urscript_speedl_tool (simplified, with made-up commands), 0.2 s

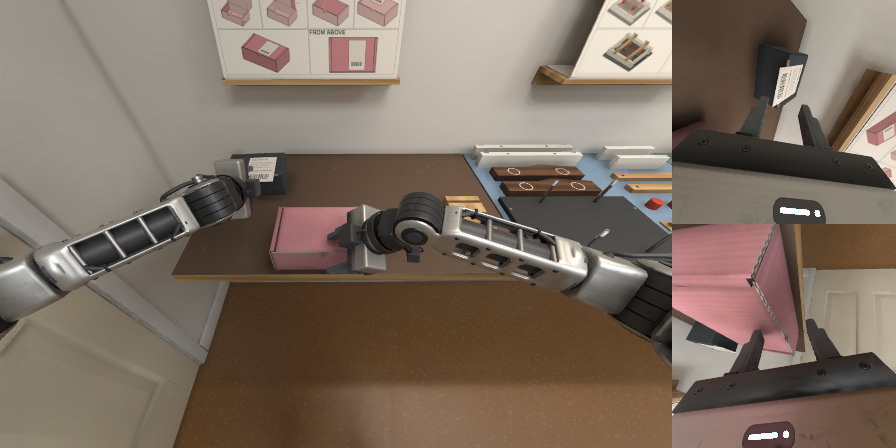R -4 414 308, -58 76 29, 0 35 -94, 59. L -201 359 473, -4 47 88, -3 -88 47, 43. Base. Head 0 47. Camera 480, 0 73 68, 100 0 0

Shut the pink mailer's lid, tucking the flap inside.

right: speedl(in_tool([-0.010, -0.005, -0.022, 0.00, 0.00, 0.00]), a=5)
right: rq_move(118)
left: speedl(in_tool([-0.001, 0.001, 0.021, 0.00, 0.00, 0.00]), a=5)
left: rq_move(155)
set_base([0.000, 0.000, 0.00])
set_head([0.00, 0.00])
